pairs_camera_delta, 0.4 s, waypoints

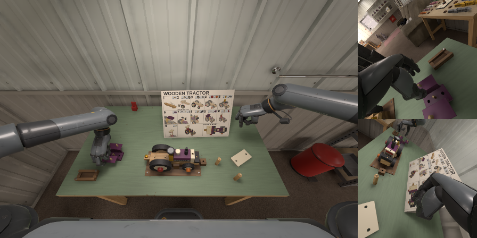R 323 28 647, 0 64 77, -94 -27 22, 0, tips 24 44 81, 23 47 124, 6 44 75, -13 40 67. L -374 186 639, -2 64 77, 9 -76 64, 52, tips 17 -12 124, 27 -81 125, 6 -81 125, -13 -40 67. Base. Head 0 50. Camera 1527, 0 -64 -77

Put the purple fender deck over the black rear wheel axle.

R: position x=+0 y=+0 z=-1 thumb thumb_x=+1 thumb_y=-1 thumb_z=+0 index index_x=+0 index_y=-1 index_z=+0 middle middle_x=+0 middle_y=+0 middle_z=+0 ring ring_x=+0 ring_y=-1 ring_z=+0 | L: position x=-1 y=+7 z=+8 grip=-1 thumb thumb_x=+0 thumb_y=+0 thumb_z=+0 index index_x=+0 index_y=+1 index_z=+0 middle middle_x=+0 middle_y=+1 middle_z=+0 ring ring_x=+0 ring_y=+0 ring_z=+0 | base forward=+0 left=+0 turn_left=+0.0 | head pan=+0.0 tilt=+0.7
